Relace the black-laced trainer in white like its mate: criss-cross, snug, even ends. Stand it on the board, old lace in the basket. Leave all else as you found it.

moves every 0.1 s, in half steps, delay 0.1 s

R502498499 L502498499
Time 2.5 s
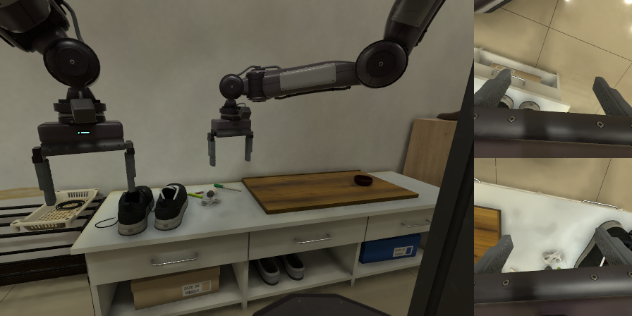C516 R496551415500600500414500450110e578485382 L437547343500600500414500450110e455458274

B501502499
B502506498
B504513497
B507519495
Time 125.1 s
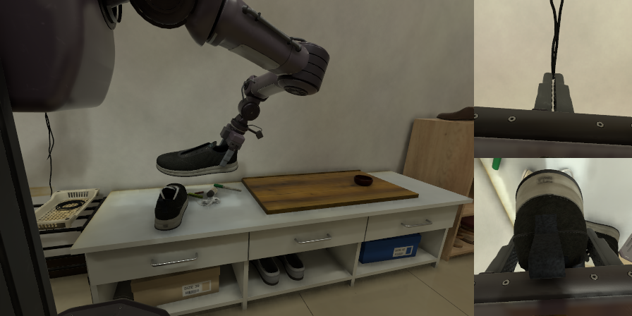C516 R484560459453587512525526407081e535488380 L342456438476526593403500475003e293442337

hold
hold
hold
hold
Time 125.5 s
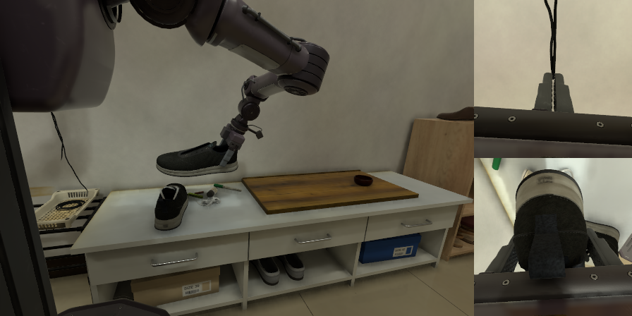C516 R484560459453587512525526407081e535488380 L342456438476526593403500475003e293442337

hold
hold
hold
hold
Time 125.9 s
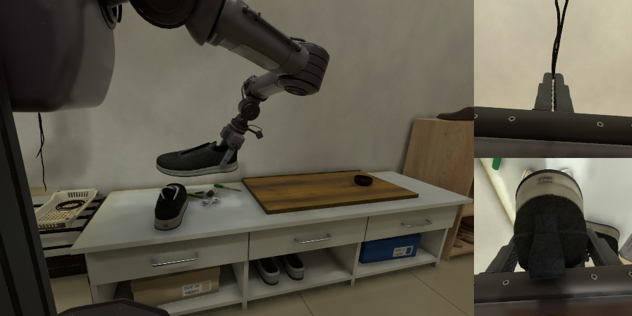C516 R484560459453587512525526407081e535488380 L342456438476526593403500475003e293442337

hold
hold
hold
hold
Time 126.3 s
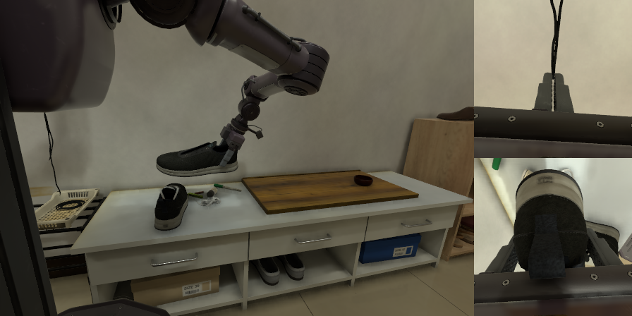C516 R484560459453587512525526407081e535488380 L342456438476526593403500475003e293442337

hold
hold
hold
hold
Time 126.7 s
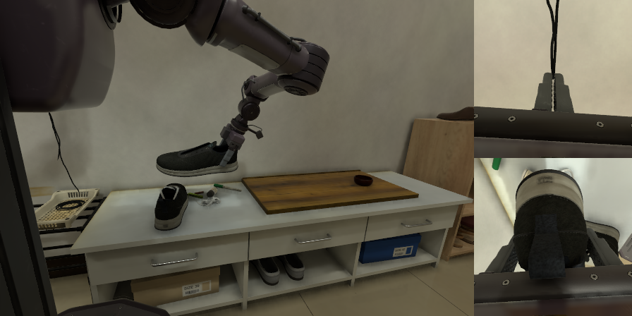C516 R484560459453587512525526407081e535488380 L342456438476526593403500475003e293442337

hold
hold
hold
hold
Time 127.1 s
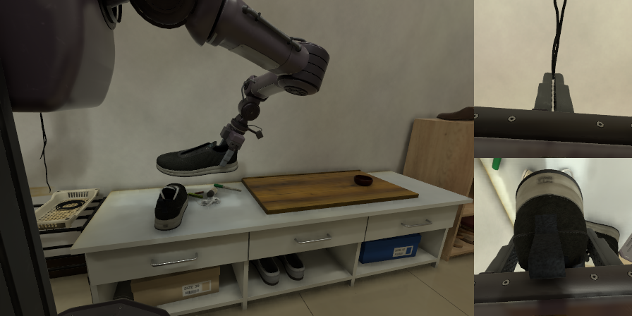C516 R484560459453587512525526407081e535488380 L342456438476526593403500475003e293442337

hold
hold
hold
hold
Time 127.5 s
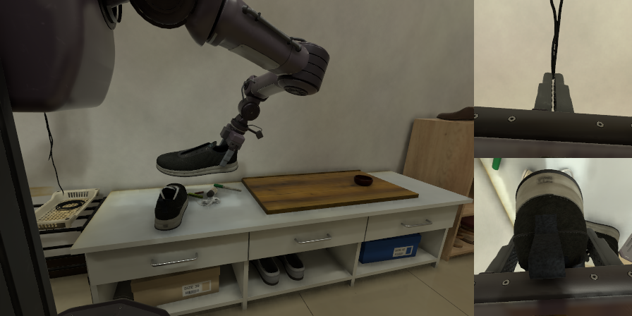C516 R484560459453587512525526407081e535488380 L342456438476526593403500475003e293442337

hold
hold
hold
hold
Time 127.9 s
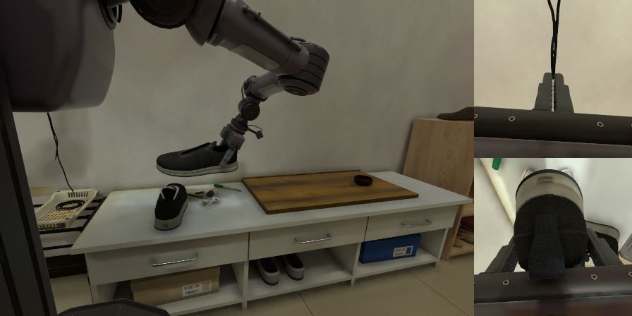C516 R484560459453587512525526407081e535488380 L342456438476526593403500475003e293442337

hold
hold
hold
hold
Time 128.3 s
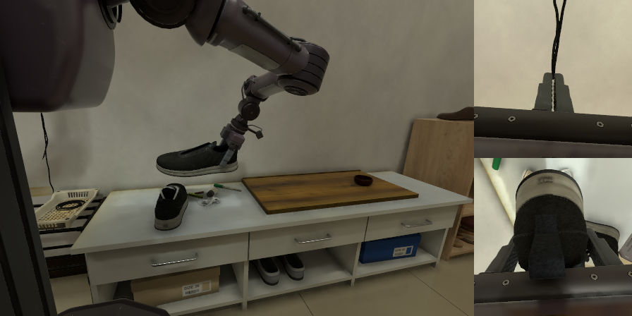C516 R484560459453587512525526407081e535488380 L342456438476526593403500475003e293442337

hold
hold
hold
hold
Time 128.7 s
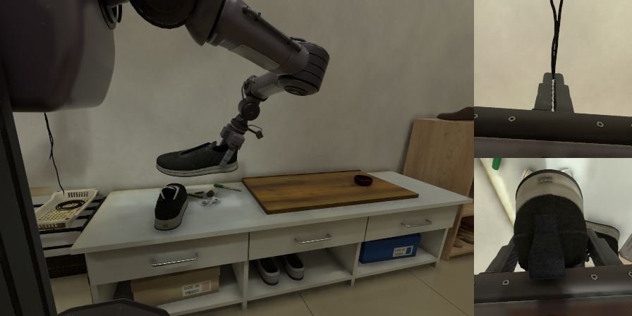C516 R484560459453587512525526407081e535488380 L342456438476526593403500475003e293442337

hold
hold
hold
hold
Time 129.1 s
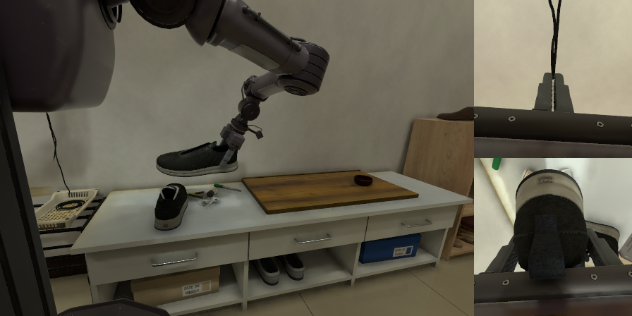C516 R484560459453587512525526407081e535488380 L342456438476526593403500475003e293442337

hold
hold
hold
hold
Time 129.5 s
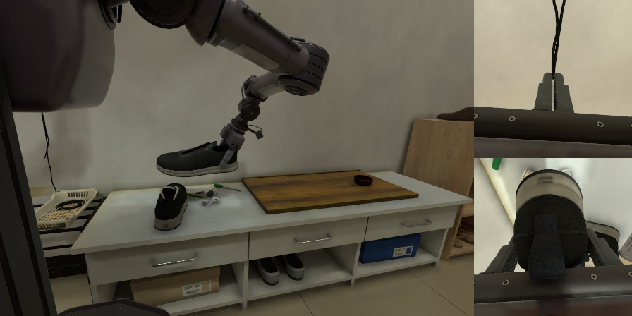C516 R484560459453587512525526407081e535488380 L342456438476526593403500475003e293442337

hold
hold
hold
hold
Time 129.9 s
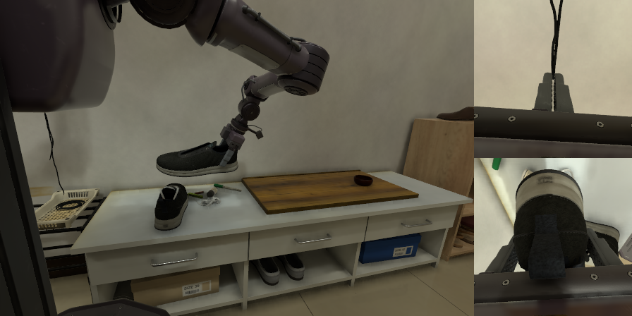C516 R484560459453587512525526407081e535488380 L342456438476526593403500475003e293442337

hold
hold
hold
hold
